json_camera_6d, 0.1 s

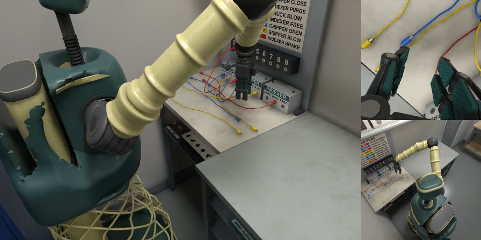R 278 -120 1193, 10 82 56, 45 -54 71, 47. Base. Camera 1585, -9 -83 -56
{"arm": {"position": [0.278, -0.120, 1.193], "rotation": [-0.889, -0.184, 0.420, 0.449, -0.540, 0.712], "gripper": 0.047}, "base": [0.000, 0.000, 0.000]}

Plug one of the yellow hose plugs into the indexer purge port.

{"arm": {"position": [0.255, -0.084, 1.159], "rotation": [-0.694, -0.345, 0.632, 0.715, -0.442, 0.542], "gripper": 0.057}, "base": [0.000, 0.000, 0.000]}
